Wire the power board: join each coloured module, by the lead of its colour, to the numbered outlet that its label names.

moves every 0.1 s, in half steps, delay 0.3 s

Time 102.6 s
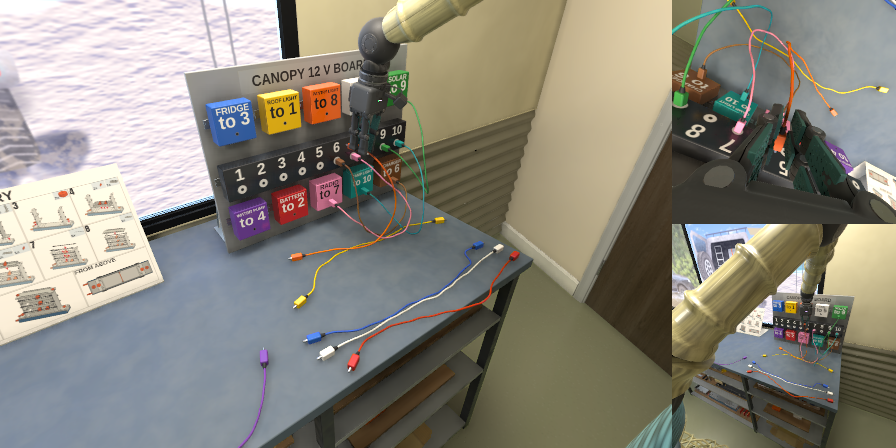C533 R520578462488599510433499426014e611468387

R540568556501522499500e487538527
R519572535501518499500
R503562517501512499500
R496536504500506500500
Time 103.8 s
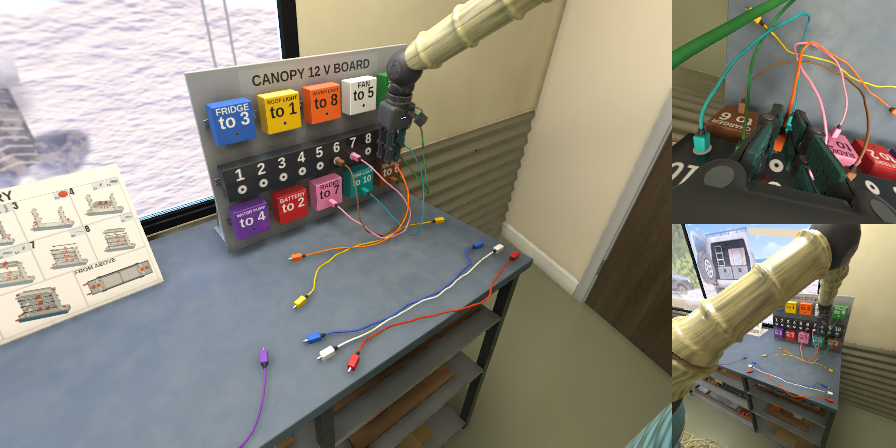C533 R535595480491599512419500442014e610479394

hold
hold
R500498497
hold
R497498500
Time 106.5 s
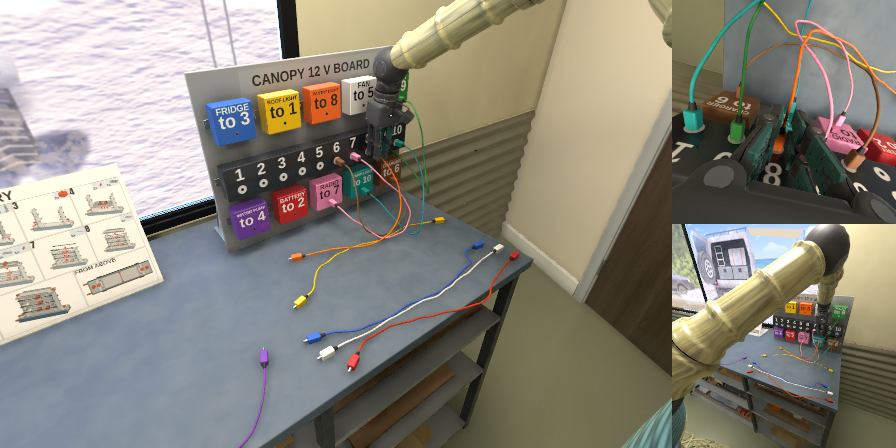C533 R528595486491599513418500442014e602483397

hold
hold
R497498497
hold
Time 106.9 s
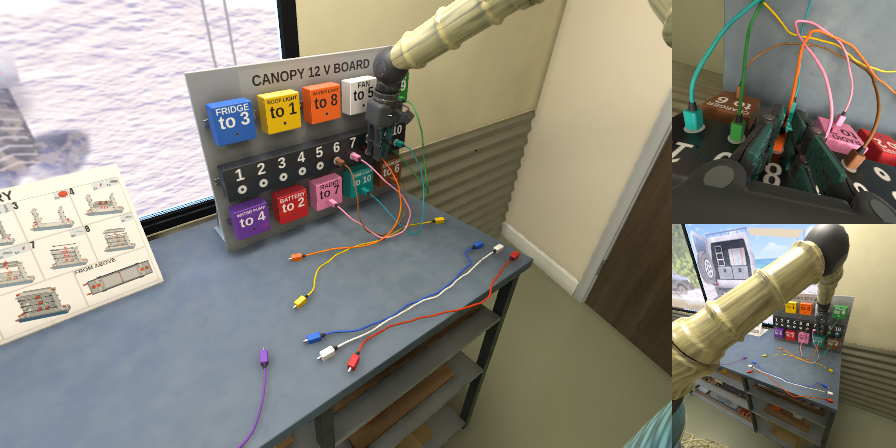C533 R528595486492599513418500442019e603483397

hold
hold
hold
R506476489
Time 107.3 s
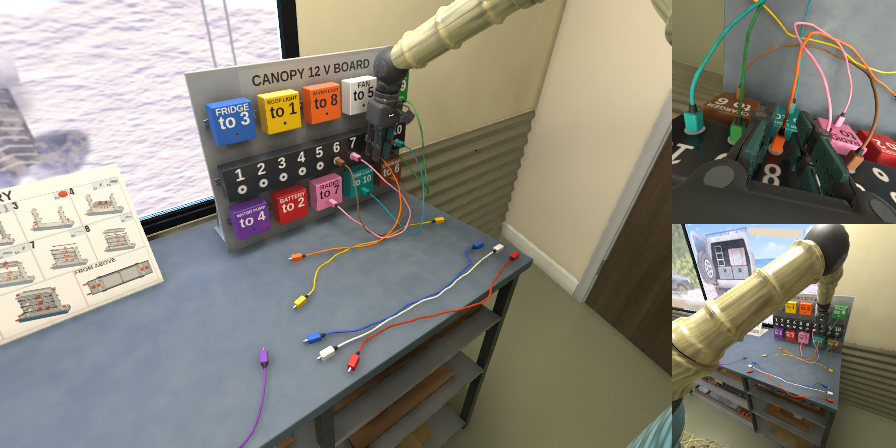C533 R528595486492599513418500442026e603483397

R515456476
R529446448500498500500
R541456419500494500500
R528480395500484500500e569450459
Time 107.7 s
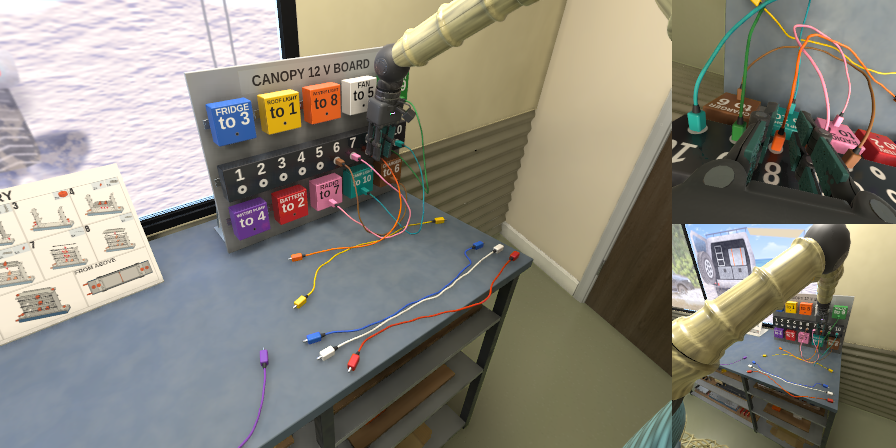C533 R529590484492599513418500442026e605479394

R508508381500474500500
R485528378499464499500
R471536379497460500500
R460540381497458500500e507496496
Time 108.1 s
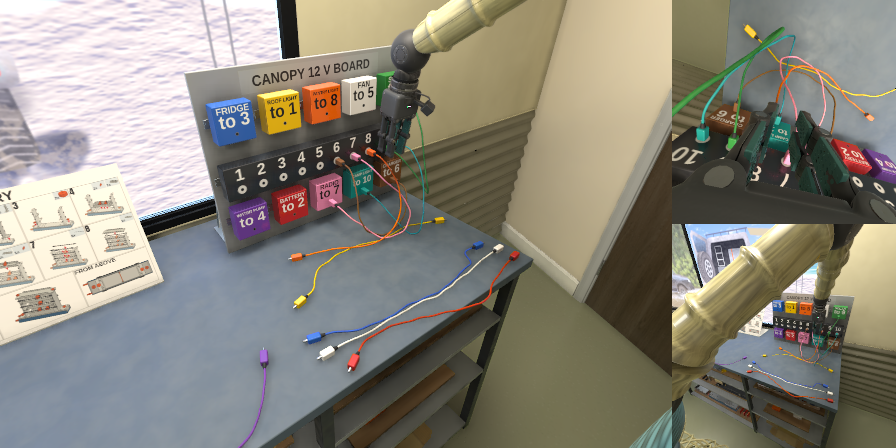C533 R535586463490599513425501434026e618468386

R457540384499456499500e499502501
R456542386499454499500e489504506
R453544386500454500500e482504507
R454544384499456501500
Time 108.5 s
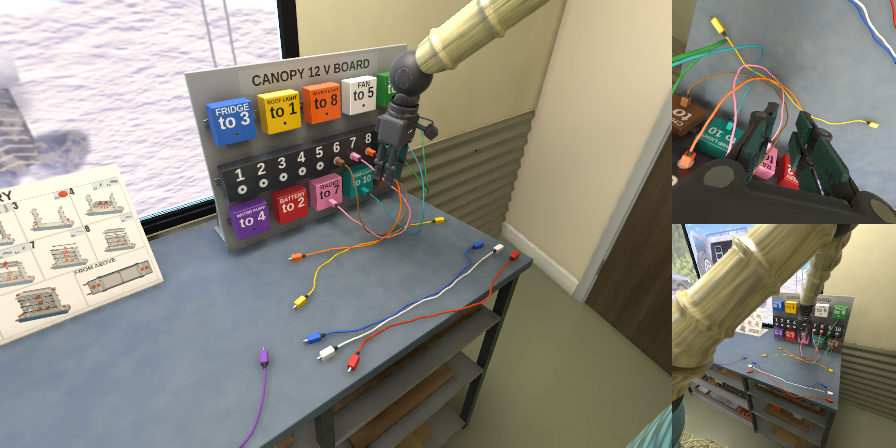C533 R528594438487599509449501414026e619466384

R456544386497456500500
R454544387499454499500e456508510
R454544387500454500500e449510512
R454544387499456501500
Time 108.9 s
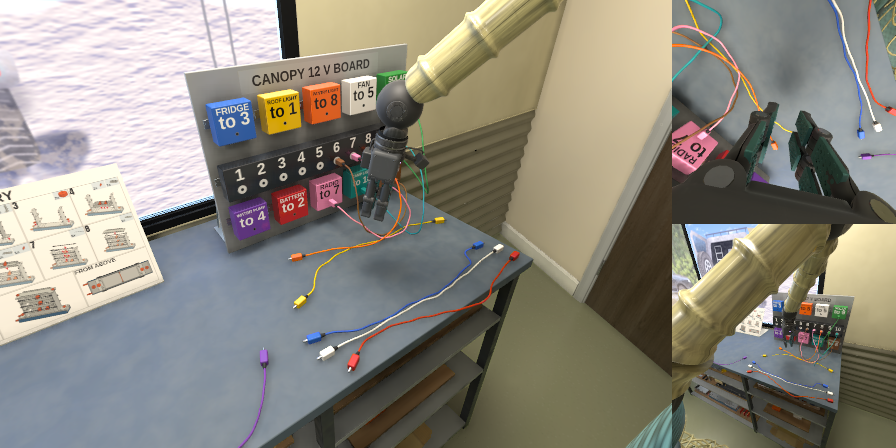C533 R519604413485599504480501402026e613466385

R456544386499456501500
R456544386499456501500e424512506
R454546390499456501500e418516506
R457550396500456500500e411520505
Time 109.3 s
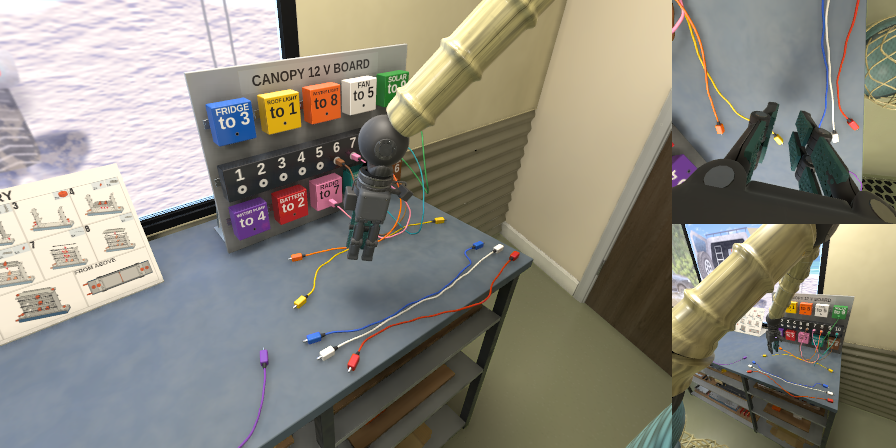C533 R510613389485599499513501401026e599466386

R463552404500456500500e408524502
R471554427499462501500
R481550451497470500500
R491532475500482500500
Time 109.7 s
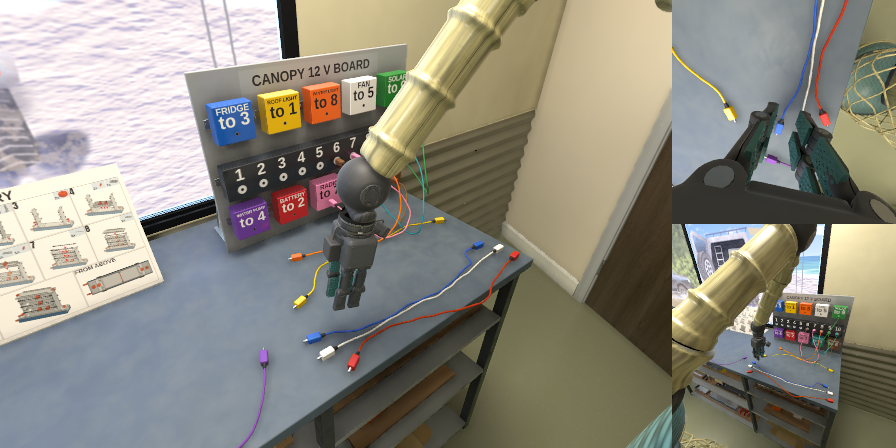C533 R501624367486599494544501410026e579470386

R497512492500494500500
hold
hold
hold
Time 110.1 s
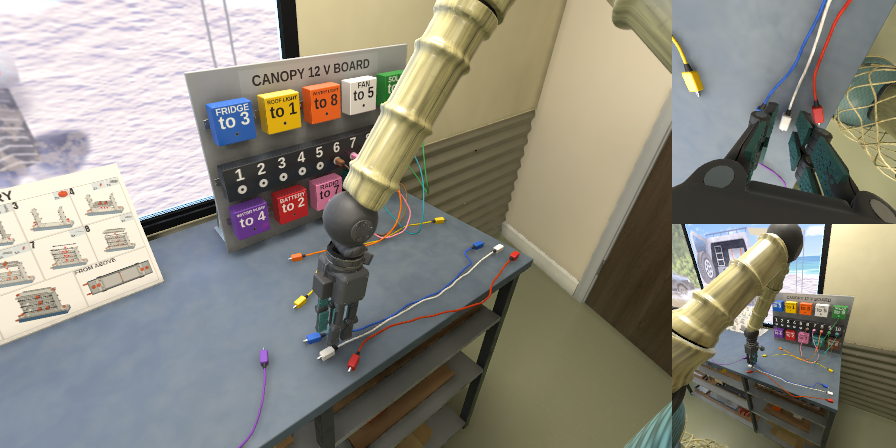C533 R499631360488599492557500418026e569474387

hold
hold
R500500500
hold
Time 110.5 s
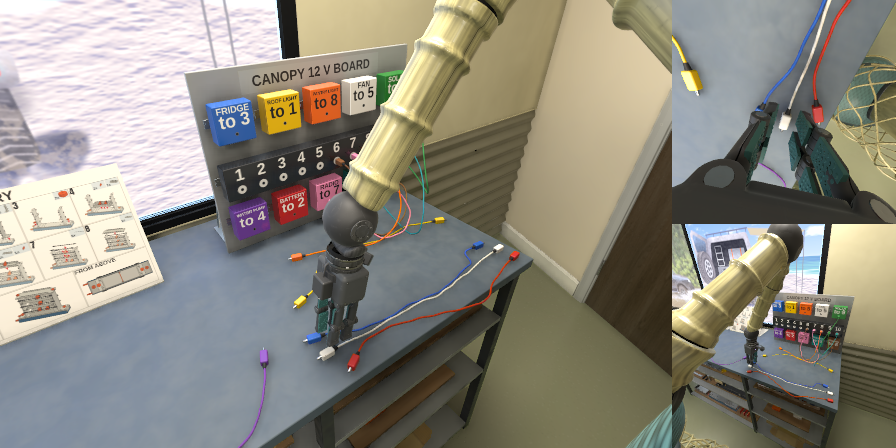C533 R499631360488599491557500418026e570474387

hold
R500500500
hold
hold
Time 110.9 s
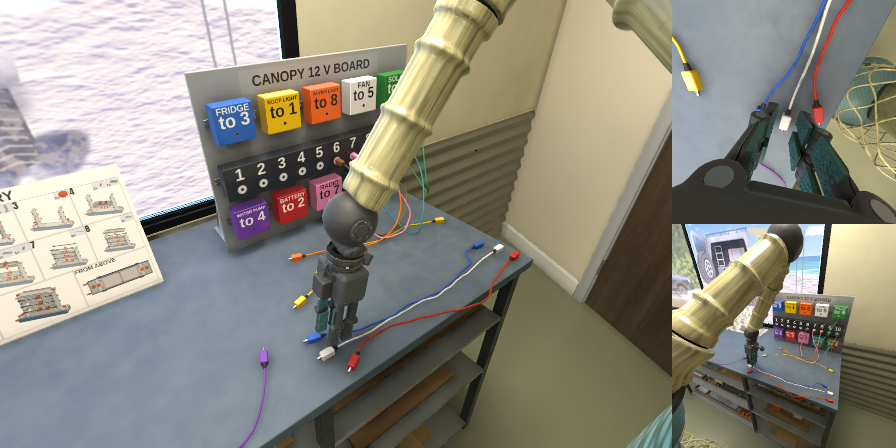C533 R499631360488599491557500418026e570474387

R506516497
R510534496
R508540497
R504534499500498500500e475518503
R503528500
R501524499
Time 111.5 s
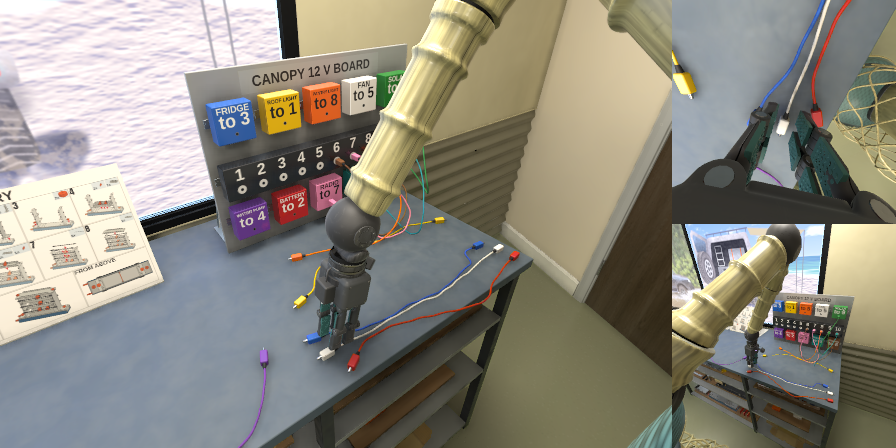C533 R500636360488599491557500418026e564476386

R499514499
hold
R499504499499500501474
hold
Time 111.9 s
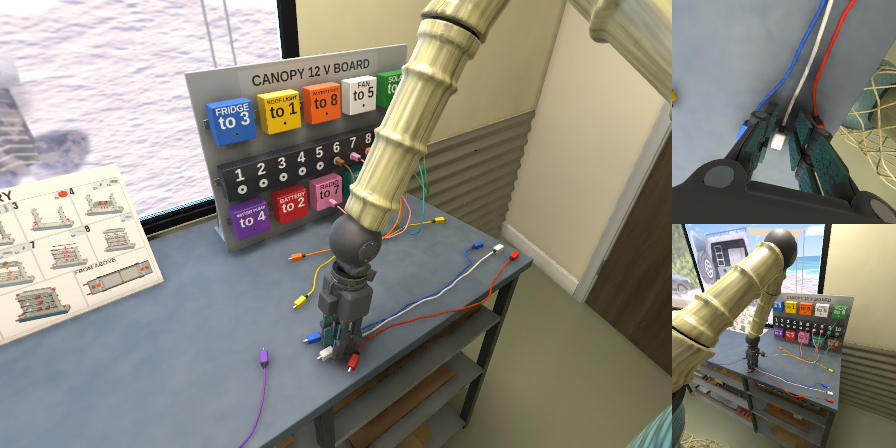C533 R501641360488599491558500418026e561478387

hold
hold
hold
hold
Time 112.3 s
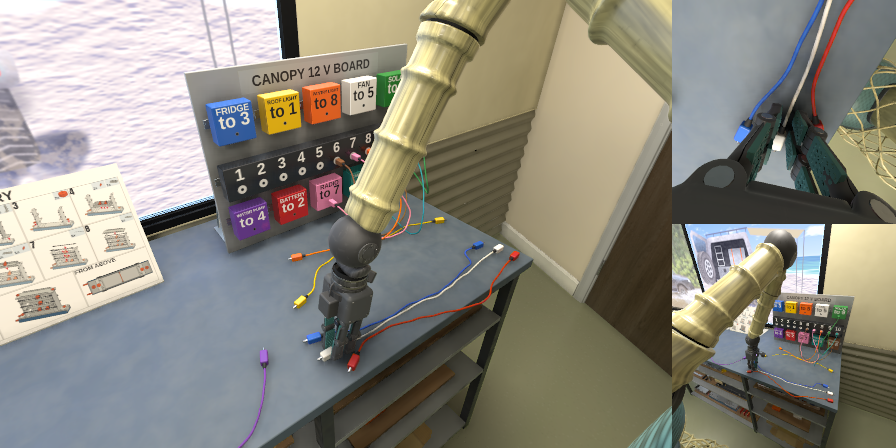C533 R501641360488599490558499418014e562479387

R497478503501510501500
R497450506501520501500
R497416511500532500500e558444481
R502396524500542500500e585440483
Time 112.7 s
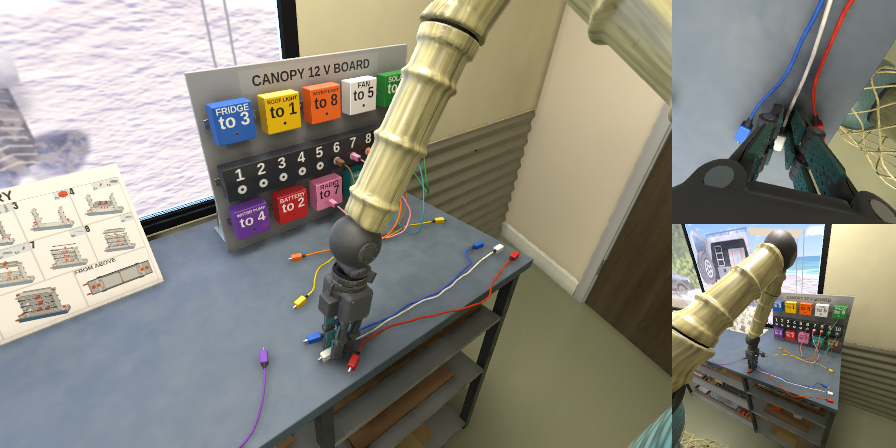C533 R501641360488599491557499418014e562477386

R505394552500550500500
R506406576499554499500
R505428598497552500500
R506446613500550500500e566492504
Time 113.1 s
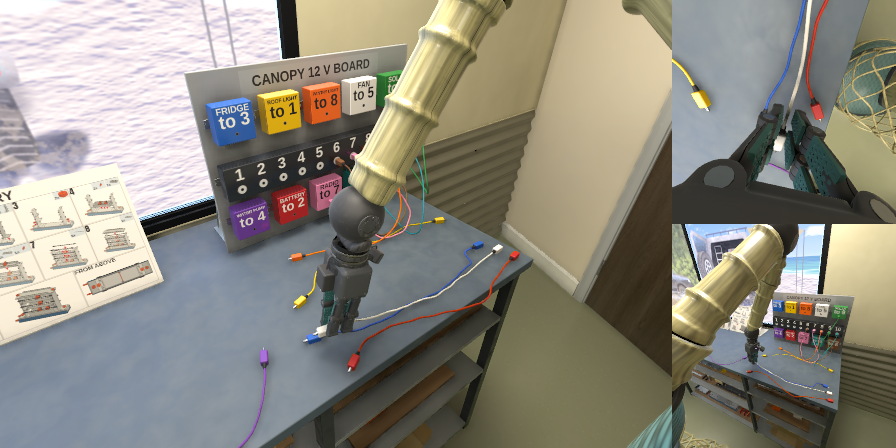C533 R501623364485599495533501406014e577464381

R509460622500548500500
R509468624501546499500
R508472623501544499500
R506470624503544500500e517506506
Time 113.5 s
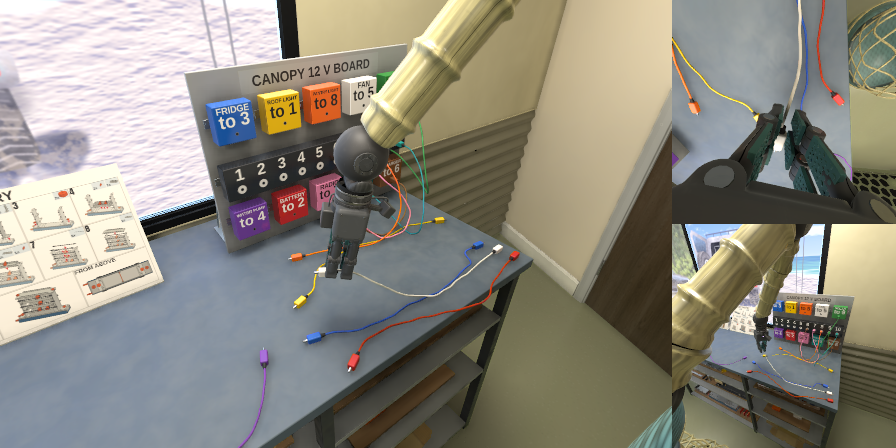C533 R502608386484599500495499400014e593462382

R509470624503544500500e513510507
R509470624501544499500
R506472622500544500500
R502476617503544500500
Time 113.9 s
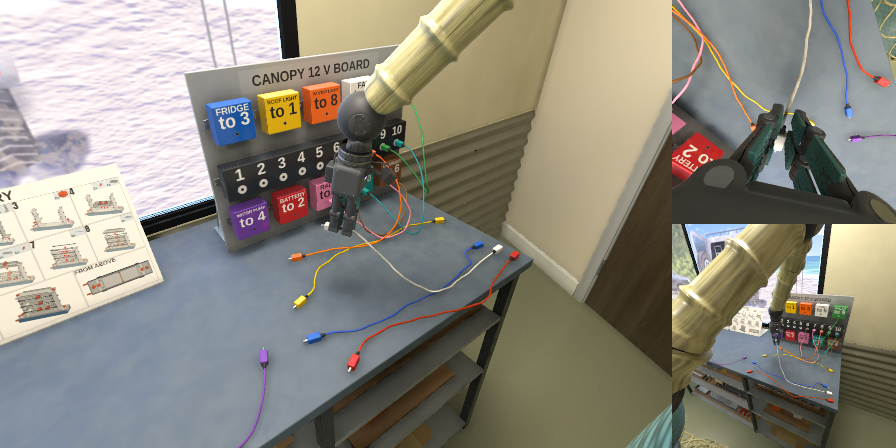C533 R504601413486599505462499407014e598464384

R498480613503542500500e470514510
R491484606503540500500e463522514
R484494588503534500500e458524514
R481500565503526500500
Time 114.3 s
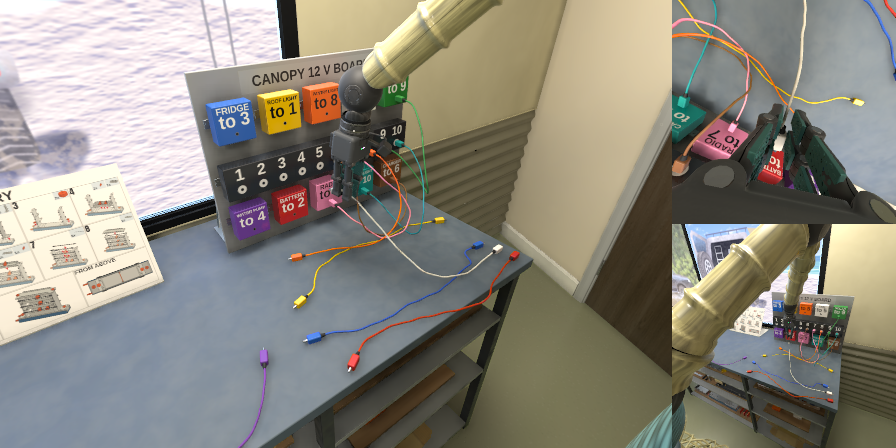C533 R505596439488599510435500424014e595467386

R485502535501516499500
R493500510
hold
hold
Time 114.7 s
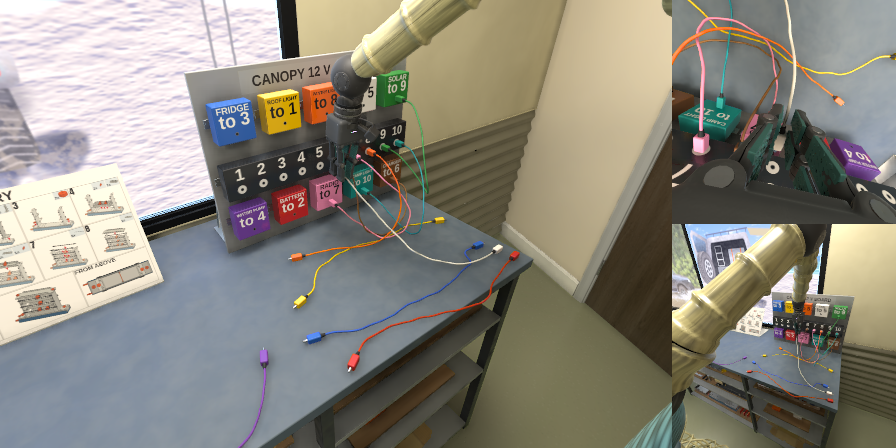C533 R502595456491599512419500442014e587472389

hold
hold
R486500503
R475500509
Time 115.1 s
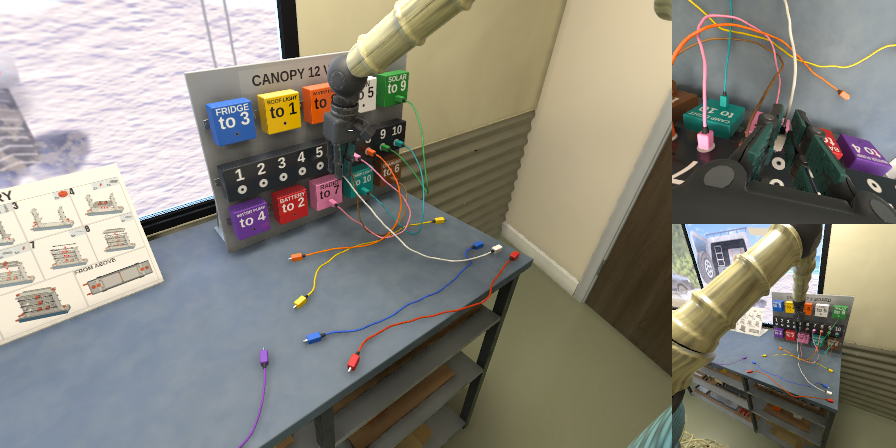C533 R501594457492599513418500442014e587472389

R472502514501500501500
R476502516
R483500514503500503500
R486498514
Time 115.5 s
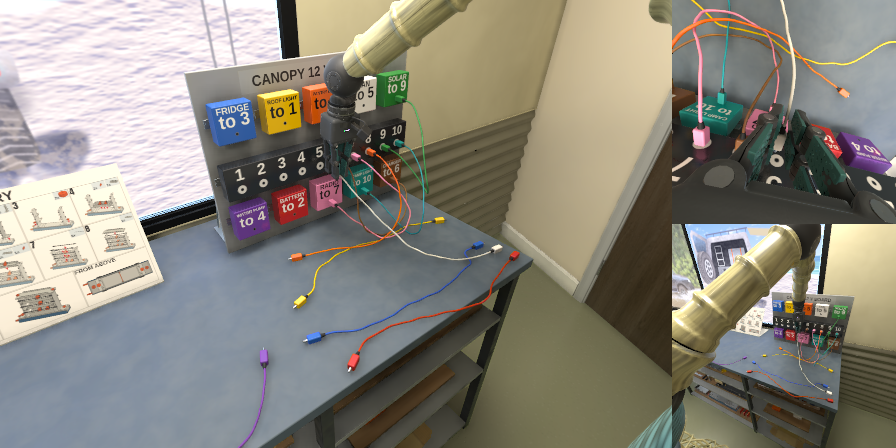C533 R498595458492599513418500442014e583473390

R487500516503500503500
R485500521
R483502526506500503500
R480502531
